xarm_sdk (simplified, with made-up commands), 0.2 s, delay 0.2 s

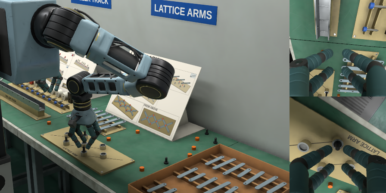R 230 -63 52, 9 6 -99, -50 87 0, 17, tips 19 -17 131, 19 17 131, -19 14 131, -19 -14 131. L 326 336 131, 1 -14 -99, 100 9 0, 14, tips 19 15 131, 19 -15 131, -19 -15 131, -19 15 131. Base. Camera -491 -1167 662, 63 70 -32, 74 -67 1
right.set_servo_cartesian([230.2, -63.5, 52.1, 179.7, 6.1, -150.2])
right.set_gripper_position(131)
right.move_thumb(18.9, -16.6, 131.0)
right.move_index(18.6, 16.8, 131.3)
right.move_middle(-18.6, 14.4, 130.9)
right.move_ring(-18.6, -14.2, 130.5)
left.set_servo_cartesian([326.1, 335.8, 130.6, -179.8, 7.9, 94.9])
left.set_gripper_position(109)
left.move_thumb(18.6, 15.1, 131.1)
left.move_index(18.6, -15.5, 130.9)
left.move_middle(-18.6, -15.5, 130.9)
left.move_ring(-18.6, 15.0, 130.9)
base.move(0.0, 0.0, 0.0)

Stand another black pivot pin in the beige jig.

right.set_servo_cartesian([276.3, -117.9, 78.2, 179.8, 6.0, -150.7])
right.set_gripper_position(112)
right.move_thumb(18.9, -15.8, 131.0)
right.move_index(18.6, 15.7, 131.0)
right.move_middle(-18.6, 15.7, 131.9)
right.move_ring(-18.6, -15.4, 130.5)
left.set_servo_cartesian([326.0, 336.0, 130.6, -179.8, 7.9, 94.9])
left.set_gripper_position(114)
left.move_thumb(18.6, 15.5, 130.7)
left.move_index(18.6, -15.8, 131.0)
left.move_middle(-18.6, -15.8, 131.0)
left.move_ring(-18.6, 15.9, 130.9)
base.move(-0.1, 0.0, 0.0)
